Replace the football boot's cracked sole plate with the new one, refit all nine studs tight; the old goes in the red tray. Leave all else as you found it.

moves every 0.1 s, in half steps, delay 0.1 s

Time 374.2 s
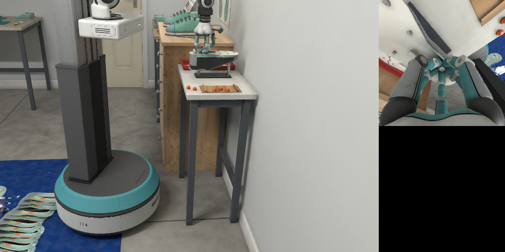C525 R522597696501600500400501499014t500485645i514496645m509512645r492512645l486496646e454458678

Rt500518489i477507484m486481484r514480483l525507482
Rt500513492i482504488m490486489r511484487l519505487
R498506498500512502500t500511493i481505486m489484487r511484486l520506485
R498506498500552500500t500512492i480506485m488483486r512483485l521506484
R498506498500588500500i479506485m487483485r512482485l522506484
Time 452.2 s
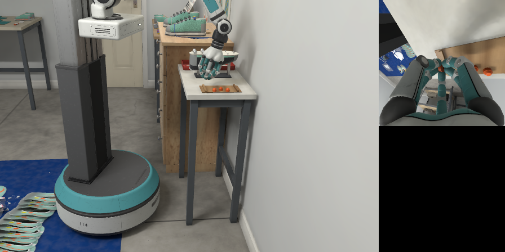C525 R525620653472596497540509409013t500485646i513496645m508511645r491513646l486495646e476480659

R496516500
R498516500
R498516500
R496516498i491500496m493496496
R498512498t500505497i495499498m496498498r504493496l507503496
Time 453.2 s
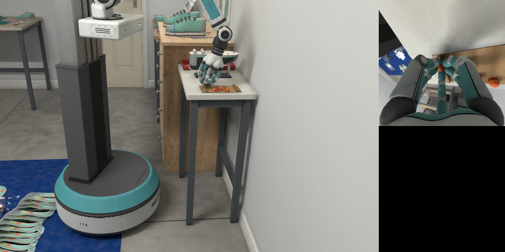C525 R525626653470595497539510409017t500484646i515496645m509512645r489515647l484495647e479486659

Rt500494500i505497500m503505500r497504500l495498500
Rm504505500
Ri505498501m503504501
Rr500501500
Rt500496500i505499501m503504501r498503500l496499500
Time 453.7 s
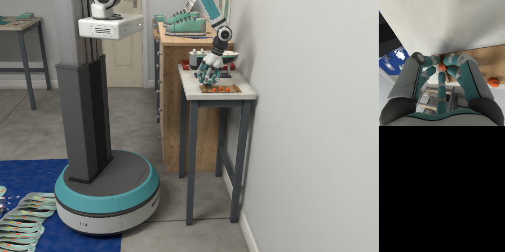C525 R525626653470595497539510409028t500478646i520493645m513517646r487518646l479493646e479486659

Rt500493500i508498501m504507501r496505500l493498500
Rt500493500m504506500r496505500l493498500
Rm503504500
Ri502499500
hold
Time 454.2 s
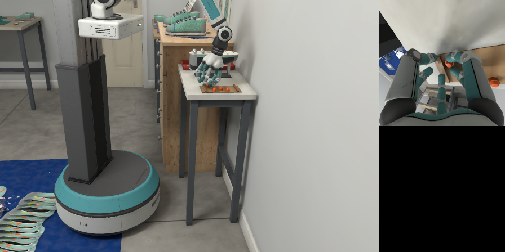C525 R525626653470595497539510409042t500470646i527491647m517523646r483523646l472491646e479486659

hold
hold
R496500500500500496500
R498502500504500474500
R498504500506500448500
R500504498505500450500
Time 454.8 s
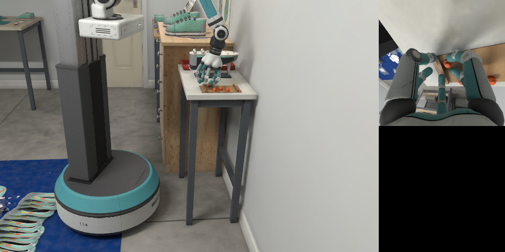C525 R525627654483598499540506409044t500470646i528491647m518524646r483524646l471490646e477483658

R506502498502500472500
R512502499501500492500t500502500i497501500m498498500r501498500l502501500
Rt500506500i494502500m496495500r503495500l506502500
Rt500509500i491503500m494493500r505493500l509503500
Rt500510500i495502500m496494500r506492500l510503500
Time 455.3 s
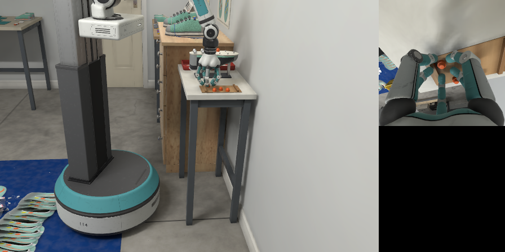C525 R528627654500600500541500409036t500474646i525492647m515521647r484521646l475492647e473477657

Rt500504500i495502500m497496500r503496500l505502500
Rt500502500i498501500
Rt500503499i494502498m497495498r503496498l505502498
Rt500500501i499500500m499499500r501499500l501500500
Rt500501500i498500499m499498499r501499499l502500499
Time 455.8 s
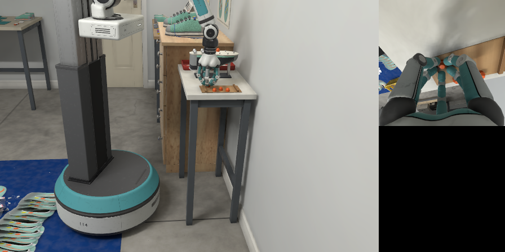C525 R528627654500600500541500409020t500482646i517495646m511515646r489514646l483495646e473477657

Rt500504498i493502497m496494497r504495497l506502497
R500502498t500501500i499500500m500499500r501500500l501500500
R504502498t500504498i496502498m497496498r503496498l504502498
R506500498t500506497i492503496m495494496r505493496l508503496
R508500501t500498501i503499502m502503502r498502502l497499502
R510500501
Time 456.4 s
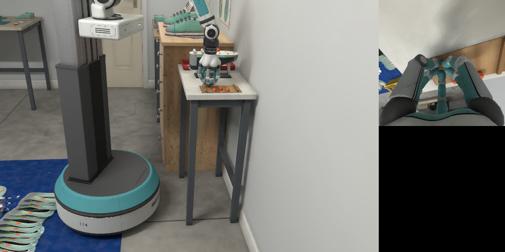C525 R529627654500600500541500409009t500486644i512496644m507510644r493510643l488496643e474477657

R510502499
R510502499t500499501
R508500501
R506500500t500497500i503499500m502503500r498503500l496499500
R502500498t500495500i505498500m503504500r497505500l495498500
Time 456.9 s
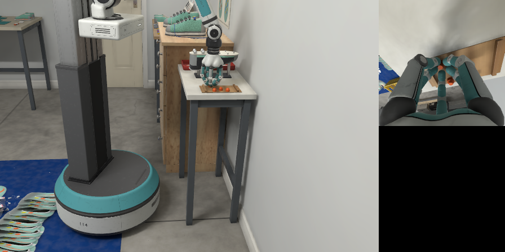C525 R532627654500600500541500409019t500482647i517494647m511514647r490514646l483494647e475479658

Rt500495500
Rr498503500l497499500
hold
Ri501500500
R496494498
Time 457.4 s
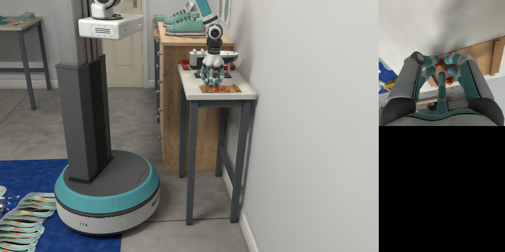C525 R533627654500600500541500409030t500477647i522493647m513518647r487519646l478493646e475479658

R496482498
R498464498
R498442500
R496436500
R496450498
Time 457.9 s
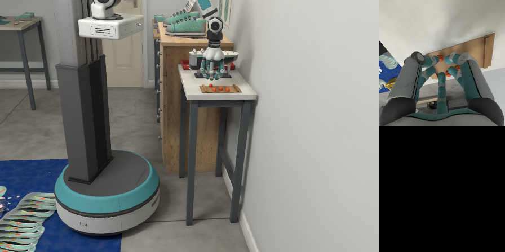C525 R533617654501600500541500409030t500477647i522493647m513518647r487519646l478493646e471474658

R498472498
R498490498
R498498498
R498500498
hold
R498502498500502500500
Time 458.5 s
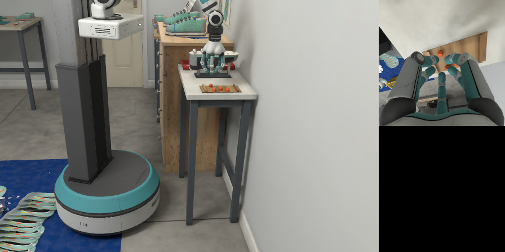C525 R533612654500600500541500409030t500477647i522493647m513518647r487519646l478493646e467469658

R496504498500506500500
R496506500500514500500
R496512500500526498500
R496516500500534498500
R494520498502542500500
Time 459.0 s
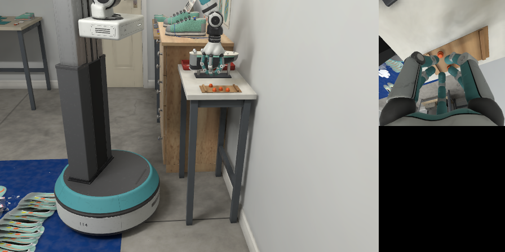C525 R532614654501600500527500404030t500477647i522493647m513518647r487519646l478493646e468470658

R494522498502546500500
R492526499500546500500
R494530500500540500500
R494536500500530500500
R496536498500520500500
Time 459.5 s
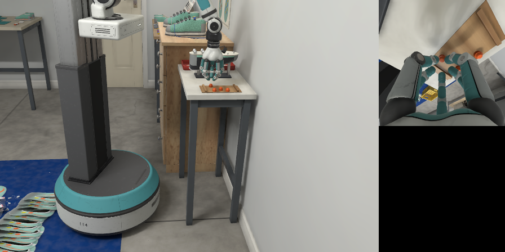C525 R531621654500600500487500401030t500477647i522493647m513518647r487519646l478493646e471474658

R496534498
R498530498
R498522500
R498514500
R496510498
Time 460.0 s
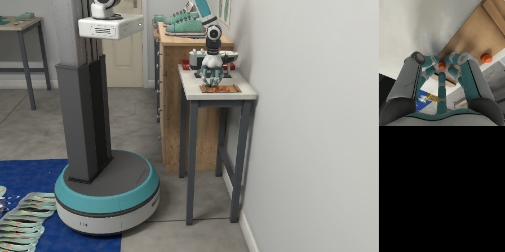C525 R531628655500600500481500402030t500477647i522493647m513518647r487519646l478493646e475479658

R496508498t500503500i497501500m498497500r501498500l503501500
R498506498t500505500i495502500m497496500r502496500l504502500
Rt500505500m497496500l504502500
Rt500500499i495502500m497496500r503496500l505502500
Rt500499499i495501500m497496500r503496500l505501500
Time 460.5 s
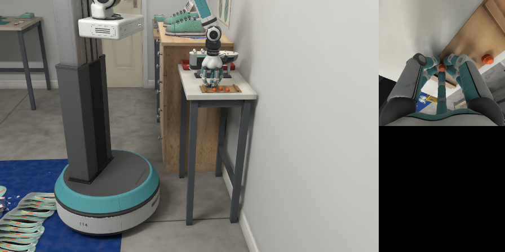C525 R531629655500600500482500402023t500480647i518494647m511515647r488516646l482494647e476480658

Rr503496500l504501500
Rt500505498i495502497m497496497r503497497l505501497
Rt500509497i491504494m495493494r505493494l509503494
Rt500509497i490504494m494492494r506493494l510504494
Ri489504493m494492494r506492494l511504493
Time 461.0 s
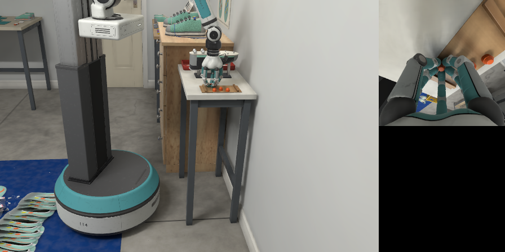C525 R532630654500600500481500402015t500483645i515495646m508511645r490512645l485495646e476480658

Rt500506497i488504493m493491494r507492494l512504493
Rt500507496i487505492m493490493r508491493l513504492
hold
Rm492490492
hold
hold
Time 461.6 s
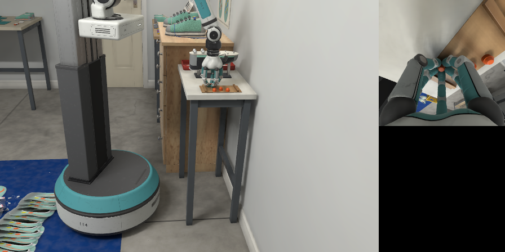C525 R531630654500600500481500402014t500484645i514495646m508511645r491512645l485495645e476480658

R496498498
R496490498
R496478500
R498460502
R499436508500498500500
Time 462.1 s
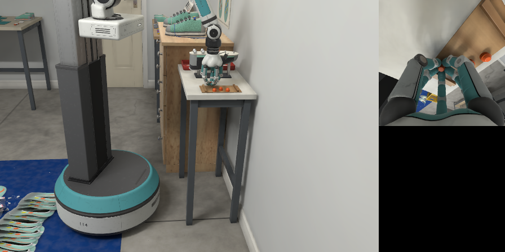C525 R531626655500600500481500402014t500484645i514495646m508511645r491512645l485495645e475478658

R505418520500492500500
R511410543500486500500
R516408559500482500500t500507496m493491493
R517410565500480500500
R519418572502478500500
